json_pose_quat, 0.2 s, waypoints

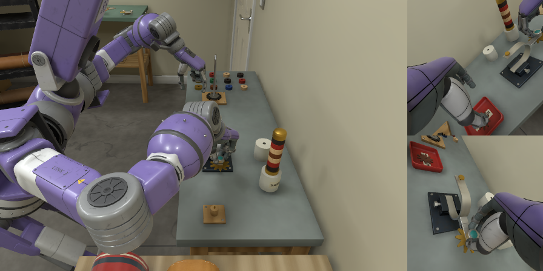R 522 -36 99, 0 0 -100, 67 74 0, 17, tips 16 30 124, 24 62 125, 6 63 125, -10 43 55. L 441 236 185, 0 0 -100, -97 25 0, 38, tips 15 -11 124, 15 -83 125, 6 -43 74, -10 -40 66. Base. Camera 450 -661 629, 3 81 -59, 100 -2 2
{"right": {"position": [0.522, -0.036, 0.099], "rotation": [0.001, -0.358, -0.934, 0.000], "gripper": 0.017, "thumb": [0.016, 0.030, 0.124], "index": [0.024, 0.062, 0.125], "middle": [0.006, 0.063, 0.125], "ring": [-0.010, 0.043, 0.055]}, "left": {"position": [0.441, 0.236, 0.185], "rotation": [0.001, -0.611, 0.792, -0.001], "gripper": 0.038, "thumb": [0.015, -0.011, 0.124], "index": [0.015, -0.083, 0.125], "middle": [0.006, -0.043, 0.074], "ring": [-0.010, -0.040, 0.066]}, "base": [0.000, 0.000, 0.000]}

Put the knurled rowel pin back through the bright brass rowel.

{"right": {"position": [0.522, -0.035, 0.098], "rotation": [-0.001, -0.510, -0.860, -0.002], "gripper": 0.002, "thumb": [0.015, 0.043, 0.121], "index": [0.024, 0.057, 0.123], "middle": [0.005, 0.057, 0.122], "ring": [-0.010, 0.043, 0.056]}, "left": {"position": [0.442, 0.236, 0.185], "thumb": [0.015, -0.010, 0.124], "middle": [0.006, -0.043, 0.075], "ring": [-0.010, -0.040, 0.065]}}
